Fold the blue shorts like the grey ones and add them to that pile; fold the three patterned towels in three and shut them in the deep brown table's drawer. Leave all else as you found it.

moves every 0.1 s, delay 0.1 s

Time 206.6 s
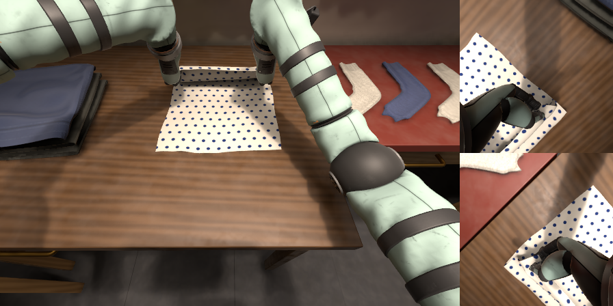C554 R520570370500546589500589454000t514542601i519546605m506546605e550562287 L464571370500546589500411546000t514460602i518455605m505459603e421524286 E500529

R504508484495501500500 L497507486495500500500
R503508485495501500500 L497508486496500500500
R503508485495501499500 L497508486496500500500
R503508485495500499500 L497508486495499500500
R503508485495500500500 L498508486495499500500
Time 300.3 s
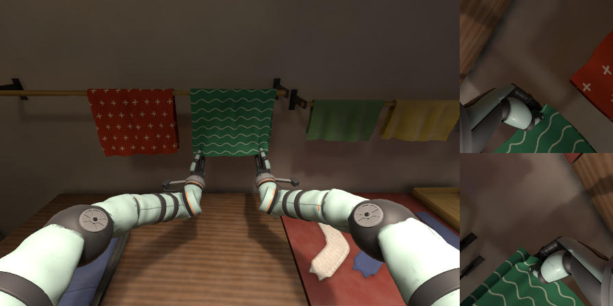C527 R526574405492420559489560579000t513540601i517545604m503545603e558558302 L472575405509420559489440421000t512462602i517454604m504456603e441561302 E500517

hold
Lm501508496
R500497495t505525484 L500497495
R501496492499500500500 L500496491i498521489
R501494486 L500494486499500500500e492487500
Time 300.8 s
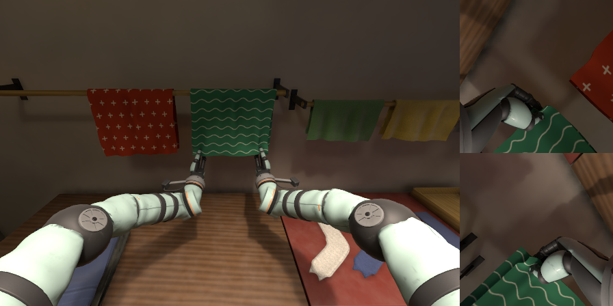C527 R526573405492420559489560579000t513539601i518545604m503545603e558558302 L472575405508420559489440421000t512461602i518454604m503456603e440560302 E500517

R500492480499500500500m501491496 L499492481
R500491477 L499491477499500500500t505472483m501508496
R500491477499500499500 L499490476498500500500
R501491477e513484496 L499490477
R501491477499500500500t504526484 L499490477499500500500m500509496
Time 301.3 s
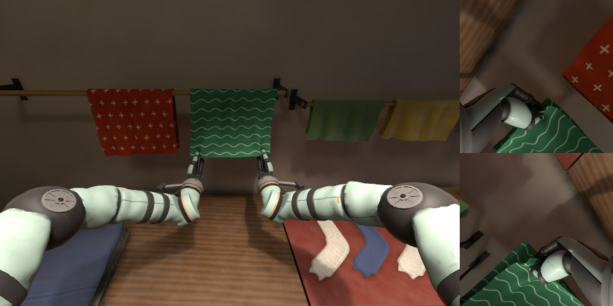C527 R527570395491422562489562577000t513539601i518545604m505544604e568549301 L472572395508422562489437423000t513461602i518454605m504456603e431550302 E500517

R500492479499500500500 L499492478t505472482
R500492481i498481490 L500493480
R501493484500499500500i498480490 L499493484500500501500i498522488
R501495488 L499494489e497492498
R500497493500500500500 L500496493500500500500
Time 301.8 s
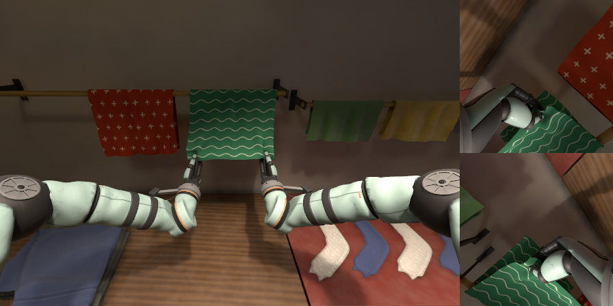C527 R527568386491423563489564576000t513540602i518545604m505545604e575542299 L472570386509423563489436424000t513461602i518454605m503457604e423545300 E500517

R500498497t504527483m499490495
hold
hold
R500498498i497479489
hold
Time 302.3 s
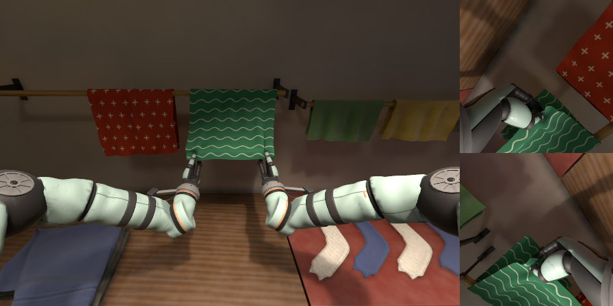C527 R527567384491423564489564576000t513541601i519545604m502541603e575541299 L471568383509423564490436424000t512461602i518454605m503457603e423543299 E500517

hold
Rt504526483 L500499499
hold
hold
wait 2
R500494494499500500500 L500494494499500500500
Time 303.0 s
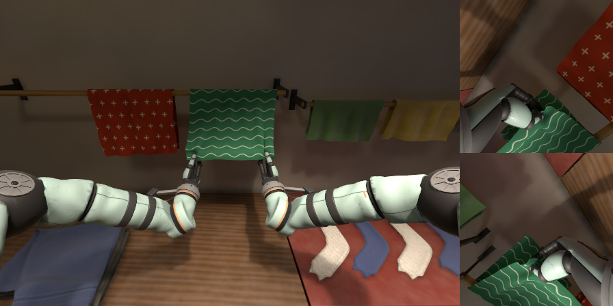C527 R527567383491423564489564576000t513541601i519545605m502541603e576541299 L471569384509423564490436424000t512461602i518454605m503457603e423543299 E500517

R499490489 L499489489
R498485482498500500500 L497482483498500500500
R498481478497500499500i497478488e508481493 L497478478498500500500
R498478476498500499500e507478492 L497476475498500500500
R497478475498500500500 L498475475498500501500
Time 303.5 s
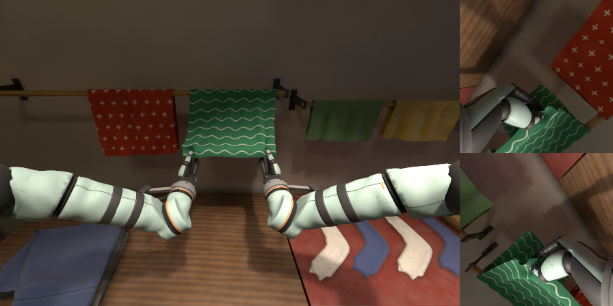C527 R526560375490426566490567573000t513541601i519545605m502541603e579535297 L471561376509426566490433427000t512461602i518454605m503457603e418537297 E500517

R498478476497500500500 L498476476498500501500
R499477476497500500500 L499476476497500500500e491478488
R499478475498500500500 L499477476497500500500
R500478475497500500500 L499476475497500500500
R500478475496500499500 L499477475497500500500
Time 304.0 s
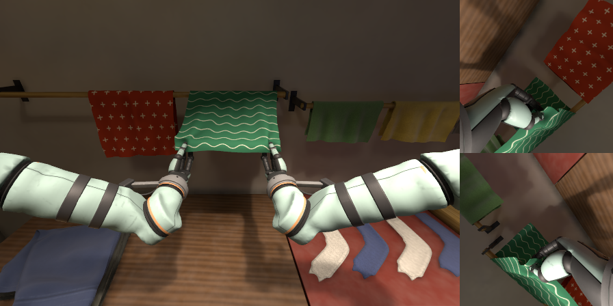C526 R525550363490430571490571569000t513541601i518545605m502541603e585525291 L470550363510430571490428431000t512461602i518454605m503457603e411525290 E500517

R499477475496500499500 L500477475496500501500
R499478476496500500500 L500477475496500501500
R500477475497500500500 L500477475496500500500
R500477474497500500500e506481483 L500477475496499500500e495481483
R500478475496500500500 L500478475496499501500
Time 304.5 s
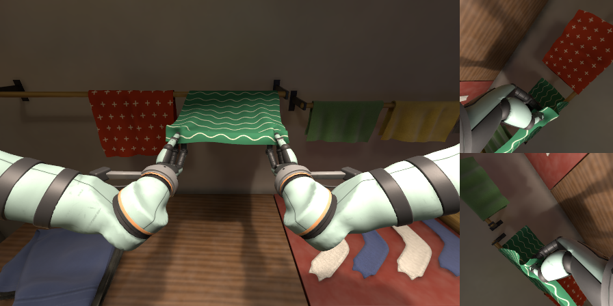C526 R525538350489436576491577563000t513541601i518545605m502541603e590515283 L470538350511436576491423437000t512461602i517454605m503457603e405516281 E500517

R501479477496501499500 L500480477497500501500
R501481480497501499500 L500482480497500500500
R500486485498500500500 L501486485498500500500
R500490490498500500500 L501491490499500500500
R500495495499500500500 L500495495
